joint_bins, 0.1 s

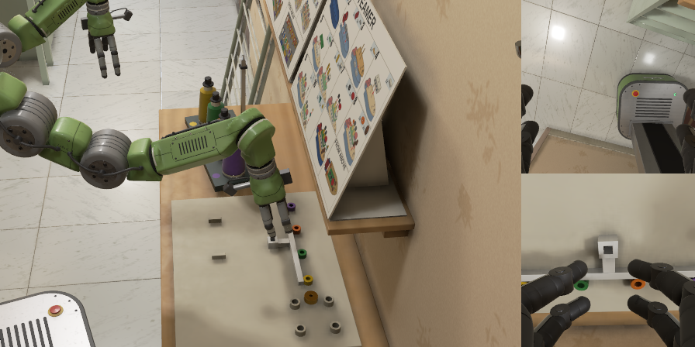R joints 25 33 17 62 44 -122 -57, 631 -447 77, 23 -7 -97, 28 96 0, 34, tips 19 -25 147, 18 25 146, -18 26 146, -18 -25 146. L joints 18 -33 96 54 70 -160 142, 427 309 127, 0 0 -100, 0 -100 0, 126, tips 18 74 147, 18 -74 147, -18 -74 147, -18 74 147. Torso joints 731. Base. Camera 123 -1537 1144, 31 73 -61, 92 -38 1

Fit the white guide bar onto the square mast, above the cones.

129 129 124 126 126 134 124 70 128 128 128 128 128 128 128 128 128 128 128 128 128 128 128 128 128 128 128 255 128 128 128 128 128 128 128 128 128 128 128 128 128 128 128 128
